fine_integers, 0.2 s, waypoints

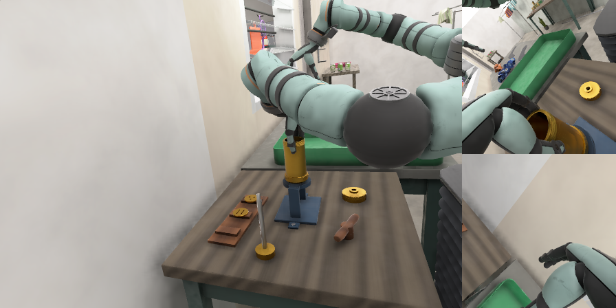R 540 -278 294, 0 0 -100, 100 0 0, 81, tips 13 -10 103, 18 89 104, 3 90 105. L 540 21 176, -1 0 -100, 25 97 0, 42, tips 19 -12 104, 17 -67 105, 2 -67 105. Camera 459 693 391, 32 -89 -31, -95 -29 -14
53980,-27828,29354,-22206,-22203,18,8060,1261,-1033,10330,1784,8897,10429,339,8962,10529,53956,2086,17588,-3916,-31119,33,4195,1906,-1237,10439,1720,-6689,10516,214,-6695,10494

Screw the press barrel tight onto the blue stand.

53997,-27846,29322,-22213,-22210,14,8060,1258,-1031,10331,1784,8896,10429,337,8961,10529,53999,2055,17661,-5032,-31036,5,2736,909,-3219,10038,1723,-5266,10313,399,-5769,10314
